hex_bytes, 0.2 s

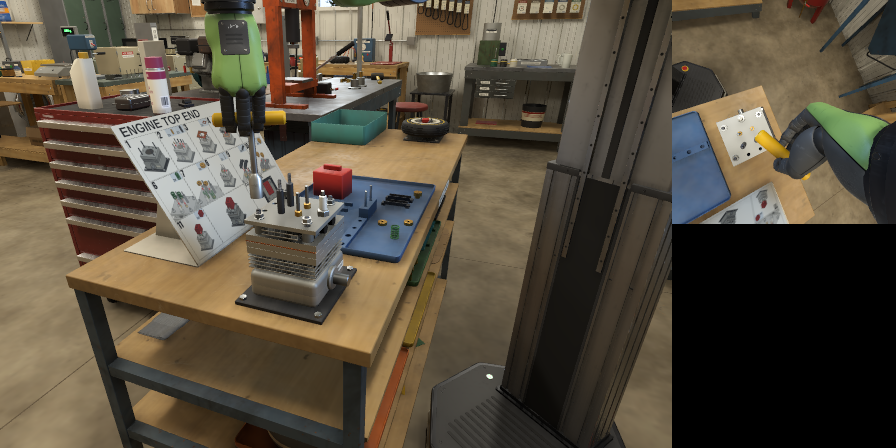R -122 111 613, -13 81 57, 18 58 -79, 14, tips 15 32 124, 21 62 125, 4 61 125, -13 59 122. Base. Camera 1240, 0 42 91, 100 1 0

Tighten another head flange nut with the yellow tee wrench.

7FC7AE7AD7E0525429FFF7FE7F4800800800800800800800800800800800800800
